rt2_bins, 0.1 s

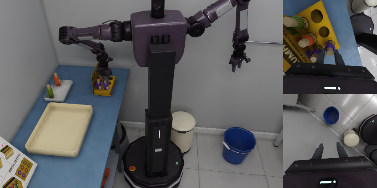R 136 -599 1042, 14 -21 -97, -45 86 -26, 44. L 280 334 915, 0 0 -100, -69 -72 0, 30. Base. Camera -1246 249 2109, 74 -9 -66, -13 -99 -1

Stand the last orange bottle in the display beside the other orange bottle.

0 128 128 128 128 128 128 153 128 128 138 128 128 128 186 128 128 128
